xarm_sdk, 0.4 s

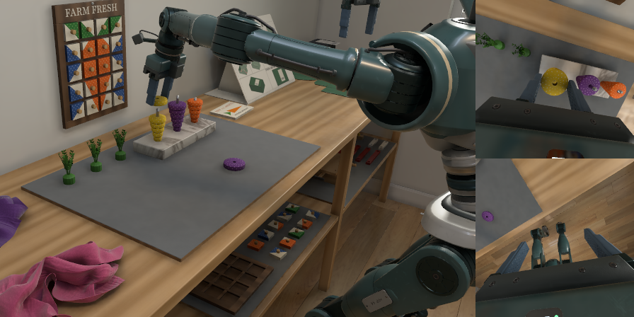R 396 -130 1143, 0 0 -100, 0 -100 0, 110. L 650 347 962, 24 8 -97, 32 -95 0, 51. Base. Camera -382 1031 1366, 66 -63 -42, -67 -74 6
right.set_servo_cartesian([395.6, -130.2, 1143.0, -180.0, 0.0, 0.0])
right.set_gripper_position(850)
left.set_servo_cartesian([650.1, 347.5, 962.2, -180.0, -14.6, 18.9])
left.set_gripper_position(392)
base.move(0.0, 0.0, 0.0)

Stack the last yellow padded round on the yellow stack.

right.set_servo_cartesian([395.6, -130.2, 1143.0, -179.9, 0.0, 0.0])
left.set_servo_cartesian([650.1, 347.5, 949.6, -179.9, -14.6, 19.0])
left.set_gripper_position(317)
base.move(-0.1, -0.1, 0.0)
